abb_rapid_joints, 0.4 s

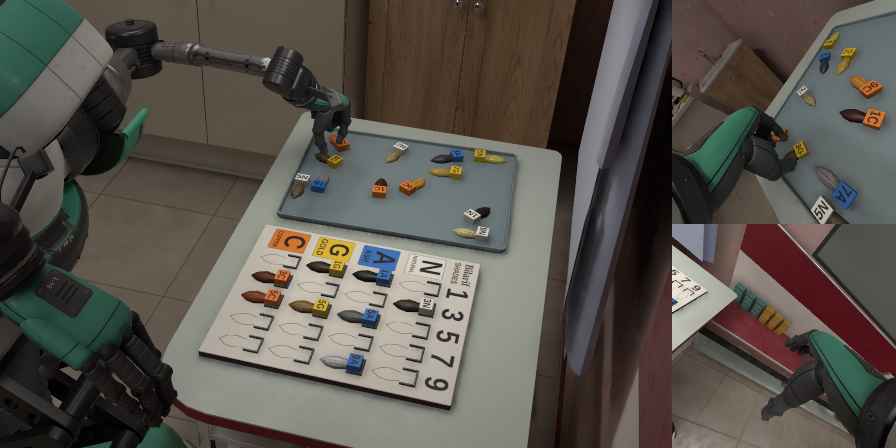R joints 142 83 -74 113 -84 104 -148, 419 -350 329, 0 0 -100, 100 0 0, 96, tips 15 -12 123, 21 106 124, 4 106 125, -13 107 122, -28 104 102. L joints 137 110 -116 128 44 -93 78, 405 517 50, 1 5 -100, -45 -89 -5, 16, tips 15 -25 124, 15 -69 125, 7 -43 74, -10 -40 66, -21 -39 60. Torso joints 137. Base. Camera 752 -830 950, -19 76 -62, 97 26 2
T_ROB_R: MoveAbsJ [141.8,82.5,-74.1,113.4,-84.0,103.9,-148.3], vmax, fine, tool0;
T_ROB_R: g_MoveTo 96.0;
T_ROB_R: Set_thumb [15.0,-12.0,123.1];
T_ROB_R: Set_index [21.1,105.6,124.2];
T_ROB_R: Set_middle [4.0,106.3,125.3];
T_ROB_R: Set_ring [-12.5,106.7,121.6];
T_ROB_R: Set_little [-28.1,104.4,102.2];
T_ROB_L: MoveAbsJ [137.1,110.4,-116.2,128.4,44.5,-93.5,78.4], vmax, fine, tool0;
T_ROB_L: g_MoveTo 15.6;
T_ROB_L: Set_thumb [15.5,-25.2,124.2];
T_ROB_L: Set_index [14.9,-68.5,125.4];
T_ROB_L: Set_middle [6.7,-43.0,74.1];
T_ROB_L: Set_ring [-9.7,-40.1,66.3];
T_ROB_L: Set_little [-21.4,-38.6,59.6];
Set_torso [137.2];
Set_base [0.0,0.0,0.0];

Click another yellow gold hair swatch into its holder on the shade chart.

T_ROB_L: MoveAbsJ [136.9,110.8,-115.9,128.3,44.4,-93.2,77.9], vmax, fine, tool0;
T_ROB_L: g_MoveTo 15.8;
T_ROB_L: Set_thumb [15.7,-25.7,124.2];
T_ROB_L: Set_index [14.7,-68.3,125.4];
T_ROB_L: Set_middle [6.6,-43.1,74.4];
T_ROB_L: Set_little [-21.2,-38.6,59.7];
